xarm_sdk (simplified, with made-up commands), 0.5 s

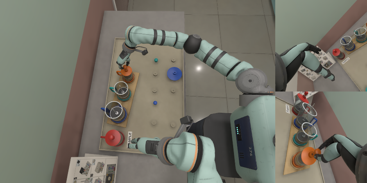R 614 -369 1062, 0 0 -100, 77 64 0, 8, tips 13 24 104, 14 53 105, 6 38 53. L 467 33 1310, 0 0 -100, -100 0 0, 81, tips 13 10 103, 18 -89 104, 3 -90 105. Base. Camera 462 37 1854, 8 -31 -95, -100 -7 -7
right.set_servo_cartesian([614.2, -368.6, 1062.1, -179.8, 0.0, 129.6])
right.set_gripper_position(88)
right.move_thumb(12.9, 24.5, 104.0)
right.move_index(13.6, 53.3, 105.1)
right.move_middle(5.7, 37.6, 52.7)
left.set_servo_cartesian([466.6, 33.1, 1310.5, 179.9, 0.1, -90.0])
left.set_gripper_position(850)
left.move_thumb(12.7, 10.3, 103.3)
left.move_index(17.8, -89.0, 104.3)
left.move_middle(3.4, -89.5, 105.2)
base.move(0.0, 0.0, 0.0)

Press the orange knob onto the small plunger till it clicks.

right.set_servo_cartesian([614.1, -368.6, 1057.5, -179.8, 0.0, 129.6])
right.set_gripper_position(0)
right.move_thumb(16.4, 49.5, 93.5)
right.move_index(17.6, 29.3, 94.1)
right.move_middle(5.7, 37.1, 53.3)
left.set_servo_cartesian([466.6, 33.3, 1310.4, 179.8, 0.0, -90.0])
base.move(0.1, 0.1, 0.0)
